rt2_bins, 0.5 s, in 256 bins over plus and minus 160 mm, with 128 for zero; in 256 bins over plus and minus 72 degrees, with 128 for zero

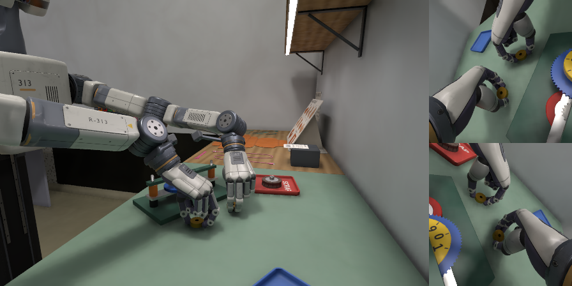R 637 -116 836, 0 0 -100, 100 1 0, 27, tips 15 27 125, 24 68 125, 7 69 125, -10 40 66, -21 39 59. L 708 -20 835, 0 0 -100, -31 95 0, 26, tips 15 -26 125, 24 -66 126, 7 -68 125, -10 -40 66, -21 -39 60. Base. Camera 781 -603 1121, -20 96 -20, 98 20 0

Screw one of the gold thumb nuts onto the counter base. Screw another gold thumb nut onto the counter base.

0 128 128 134 128 128 131 233 130 141 124 127 123 126 127 123 126 128 128 126 128 128 126 128 128 134 128 128 131 235 130 116 123 127 133 126 127 132 126 128 128 126 128 128 126 128 128 128
